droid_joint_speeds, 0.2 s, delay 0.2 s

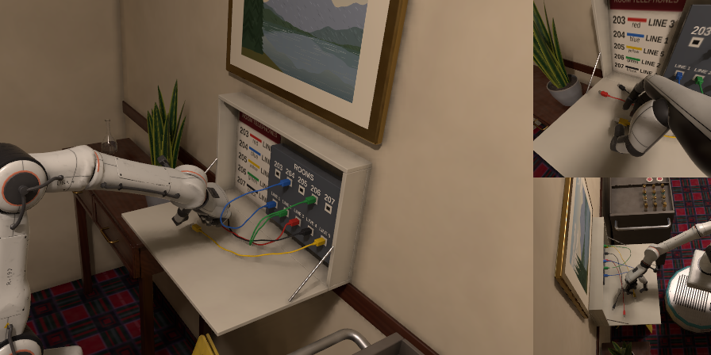R joints -31 4 112 41 37 -32, 487 436 47, -26 48 -84, 88 48 0, 23, tips 23 35 154, 24 98 156, 9 62 105, -14 57 94, -30 55 85. Torso joints 433. Base. Camera 298 -845 821, 27 86 -44, 96 -26 7

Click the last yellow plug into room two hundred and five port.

[0.02, 0.00, 0.00, 0.00, 0.01, -0.02, 0.83, 0.000, 0.000, 0.000, 0.000, 0.000, 0.000, 0.000, 0.000, 0.000, 0.000, 0.000, 0.000, 0.000, 0.000, 0.000, 0.000, 0.000, 0.000, 0.00]
